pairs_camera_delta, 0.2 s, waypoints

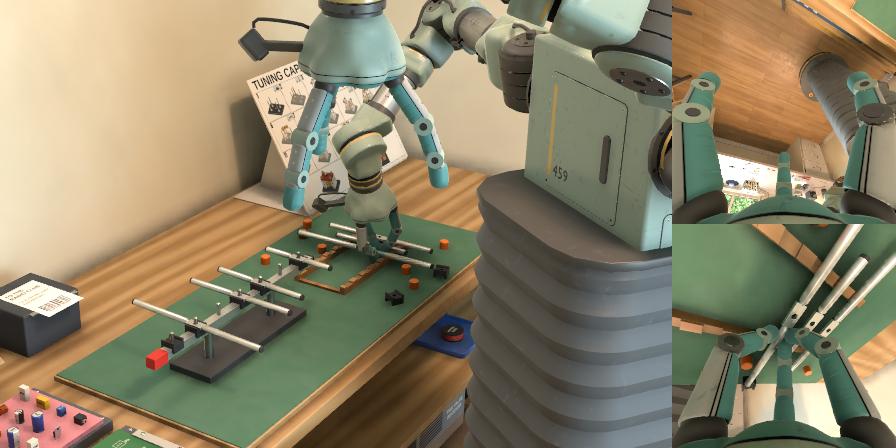R 78 43 2067, 16 76 63, 50 -61 61, 6, tips 0 -16 148, 7 5 148, -7 5 147. L 13 -51 1042, -1 92 40, -38 -37 85, 142, tips 0 82 147, 71 -41 147, -71 -41 147. Base. Camera 906, 1 -92 -40

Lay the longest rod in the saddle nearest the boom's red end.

R: position x=-3 y=-25 z=-16 rotation rx=+0.5 ry=+0.5 rz=+0.0 grip=-6 thumb thumb_x=+0 thumb_y=+10 thumb_z=-5 index index_x=-1 index_y=-6 index_z=-2 middle middle_x=+3 middle_y=-7 middle_z=-3 | L: position x=+0 y=+0 z=+0 rotation rx=+0.0 ry=+0.0 rz=+0.1 | base forward=+1 left=+0 turn_left=+0.0
